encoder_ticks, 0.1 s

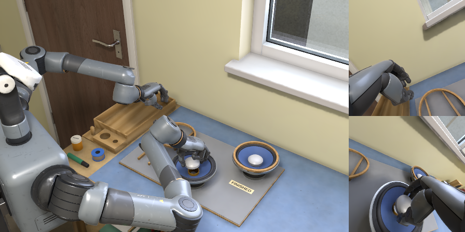R joints 55 44 -65 112 31 -89 89, 587 -66 112, 0 1 -100, 97 -24 0, 48, tips 17 11 124, 26 76 124, 6 76 125, -13 42 57. L joints 74 74 -75 109 -148 64 -83, 655 216 183, 43 -1 -90, -84 -38 -39, 19, tips 17 -29 123, 25 -65 124, 6 -64 125, -13 -40 67. Torso joints 635. Base. Camera -146 -1007 1193, 46 66 -59, 80 -60 -4
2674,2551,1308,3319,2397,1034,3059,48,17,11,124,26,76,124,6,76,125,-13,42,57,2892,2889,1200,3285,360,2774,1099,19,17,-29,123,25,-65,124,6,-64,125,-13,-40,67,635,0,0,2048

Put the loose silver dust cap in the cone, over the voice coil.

2671,2551,1306,3315,2394,1039,3058,33,17,22,123,25,70,123,6,70,123,-13,41,58,2892,2888,1200,3285,360,2774,1099,19,17,-29,123,25,-65,124,6,-64,125,-13,-40,67,635,0,0,2048
